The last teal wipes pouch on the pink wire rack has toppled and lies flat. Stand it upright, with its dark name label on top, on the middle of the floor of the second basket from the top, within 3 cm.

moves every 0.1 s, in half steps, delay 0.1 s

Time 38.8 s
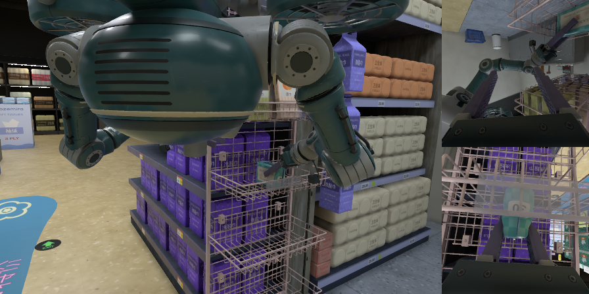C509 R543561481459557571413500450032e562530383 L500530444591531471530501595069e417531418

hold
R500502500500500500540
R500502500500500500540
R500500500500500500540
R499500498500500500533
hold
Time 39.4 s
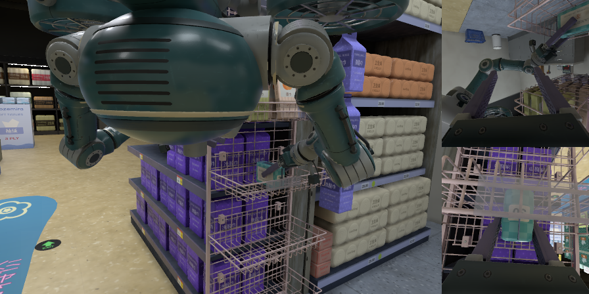C509 R543562481459557571413500450055e562530383 L500530444591531471530501595069e417531418

R500500500
hold
hold
R502498499
R505494494
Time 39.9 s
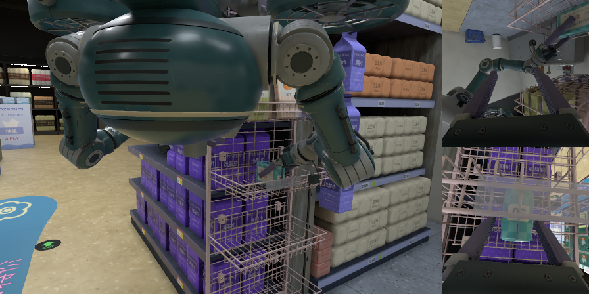C509 R543562481459557571413500450074e562530383 L500530444591531471530501595069e417531418

R511482485
R517464473
R523444461
R529430452
R534428441
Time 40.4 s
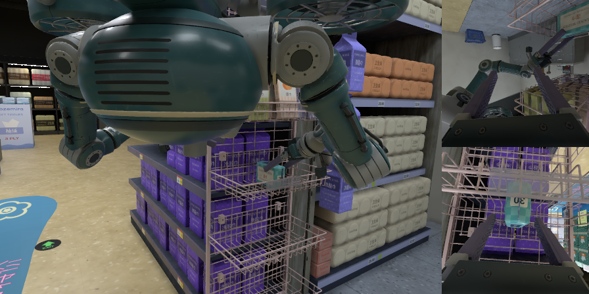C509 R547553475459557571413500450074e566529378 L500530444591531471530501595069e417531418

R538446430
R543470422e528484430
R543500422 L500500500
R540518429
R532518445
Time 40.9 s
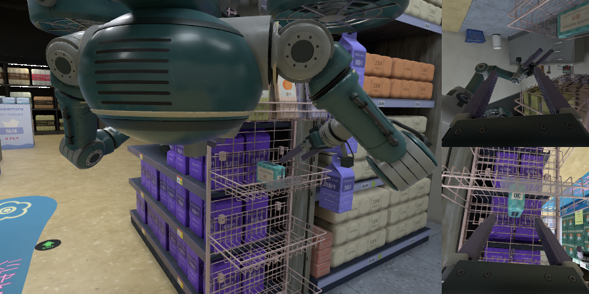C509 R557545457459557571413500450074e574524363 L500530444591531471530501595069e417531418

R521506465
R512500482
R504502495
hold
hold
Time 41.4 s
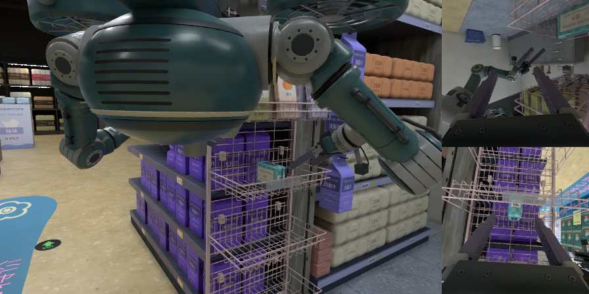C509 R560547451459557571413500450074e574523354 L500530444591531471530501595069e417531418

hold
hold
hold
hold
hold
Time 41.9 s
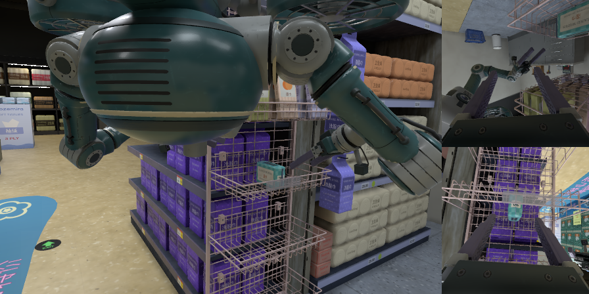C509 R560547451459557571413500450074e574523354 L500530444591531471530501595069e417531418

hold
hold
hold
hold
hold
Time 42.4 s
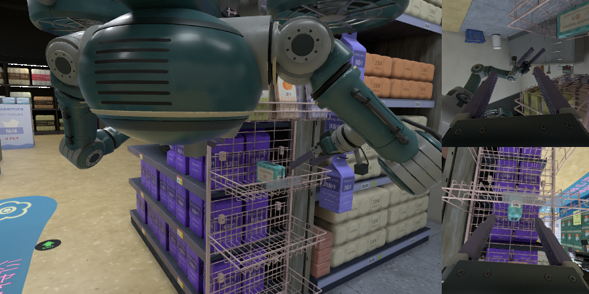C509 R560547451459557571413500450074e574523355 L500530444591531471530501595069e417531418

done
